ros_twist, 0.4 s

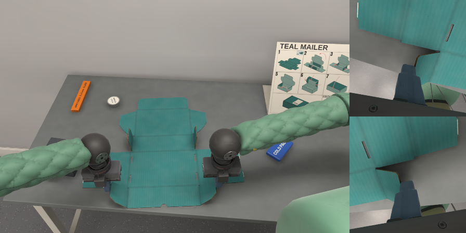R 543 -41 63, 0 -1 -100, -18 -98 1, 0. L 605 319 63, 0 0 -100, -17 -98 0, 0. Base. Camera 69 196 933, 67 -13 -73, -21 -98 -1

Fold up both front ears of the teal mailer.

right_twist: {linear: {x: -0.011, y: -0.066, z: -0.082}, angular: {x: 0.54, y: -0.10, z: 0.00}}
right_gripper: {position: 0.000}
left_twist: {linear: {x: 0.012, y: 0.064, z: -0.083}, angular: {x: -0.53, y: 0.09, z: 0.00}}
left_gripper: {position: 0.000}
cmd_vel: {linear: {x: 0.000, y: 0.000}, angular: {z: 0.000}}
